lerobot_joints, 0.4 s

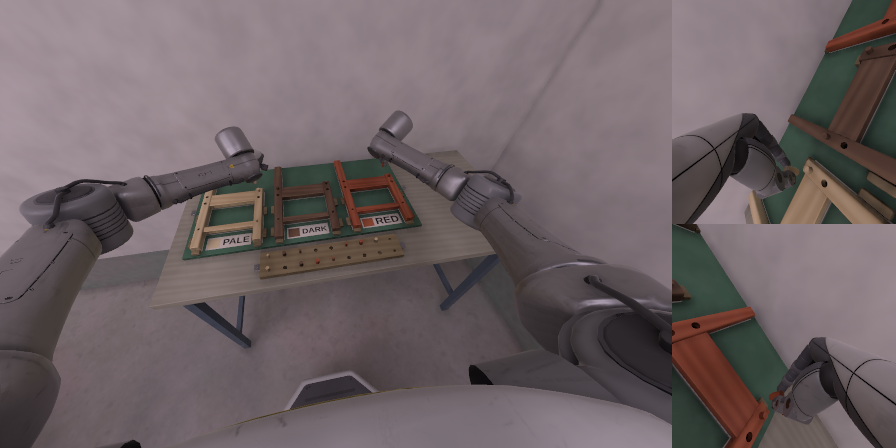R joints 58 36 -49 60 35 -58 20, 866 -338 107, 6 -31 -95, 98 18 0, 1, tips 16 38 134, 17 61 136, 7 49 68, -11 47 60. L joints 70 36 -77 72 42 -56 40, 843 169 113, 10 30 -95, -94 34 0, 0, tips 17 -39 134, 17 -62 135, 7 -49 68, -11 -47 60. Torso joints 756. Base. Camera 134 -14 638, 63 -11 -77, -17 -98 0
{"right_j1.pos": 57.6, "right_j2.pos": 36.2, "right_j3.pos": -49.0, "right_j4.pos": 59.8, "right_j5.pos": 34.7, "right_j6.pos": -58.3, "right_j7.pos": 19.9, "right_grip.pos": 1, "right_thumb_x.pos": 16.4, "right_thumb_y.pos": 37.7, "right_thumb_z.pos": 134.1, "right_index_x.pos": 17.2, "right_index_y.pos": 60.6, "right_index_z.pos": 135.9, "right_middle_x.pos": 6.7, "right_middle_y.pos": 48.6, "right_middle_z.pos": 68.0, "right_ring_x.pos": -10.7, "right_ring_y.pos": 46.6, "right_ring_z.pos": 59.7, "left_j1.pos": 69.9, "left_j2.pos": 35.6, "left_j3.pos": -76.8, "left_j4.pos": 71.6, "left_j5.pos": 41.9, "left_j6.pos": -55.9, "left_j7.pos": 40.2, "left_grip.pos": 0, "left_thumb_x.pos": 16.6, "left_thumb_y.pos": -39.1, "left_thumb_z.pos": 134.4, "left_index_x.pos": 17.1, "left_index_y.pos": -62.1, "left_index_z.pos": 135.5, "left_middle_x.pos": 7.4, "left_middle_y.pos": -49.0, "left_middle_z.pos": 67.7, "left_ring_x.pos": -11.1, "left_ring_y.pos": -47.0, "left_ring_z.pos": 60.3, "t1.pos": 756.0, "forward.pos": 0.0, "left.pos": 0.0, "turn_left.pos": 0.0}

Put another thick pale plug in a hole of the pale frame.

{"right_j1.pos": 52.7, "right_j2.pos": 38.9, "right_j3.pos": -47.9, "right_j4.pos": 64.6, "right_j5.pos": 32.2, "right_j6.pos": -56.3, "right_j7.pos": 21.8, "right_grip.pos": 0, "right_thumb_x.pos": 19.4, "right_thumb_y.pos": 45.7, "right_thumb_z.pos": 132.0, "right_index_x.pos": 18.5, "right_index_y.pos": 52.1, "right_index_z.pos": 133.1, "right_middle_x.pos": 6.7, "right_middle_y.pos": 48.6, "right_middle_z.pos": 67.9, "right_ring_x.pos": -10.7, "right_ring_y.pos": 46.6, "right_ring_z.pos": 59.6, "left_j1.pos": 66.6, "left_j2.pos": 35.6, "left_j3.pos": -77.0, "left_j4.pos": 72.7, "left_j5.pos": 36.9, "left_j6.pos": -54.3, "left_j7.pos": 43.3, "left_grip.pos": 0, "left_thumb_x.pos": 17.6, "left_thumb_y.pos": -47.8, "left_thumb_z.pos": 131.2, "left_index_x.pos": 19.1, "left_index_y.pos": -53.6, "left_index_z.pos": 132.3, "left_middle_x.pos": 7.3, "left_middle_y.pos": -48.1, "left_middle_z.pos": 68.4, "left_ring_x.pos": -11.1, "left_ring_y.pos": -47.0, "left_ring_z.pos": 60.3, "t1.pos": 755.9, "forward.pos": 0.0, "left.pos": 0.0, "turn_left.pos": 0.0}
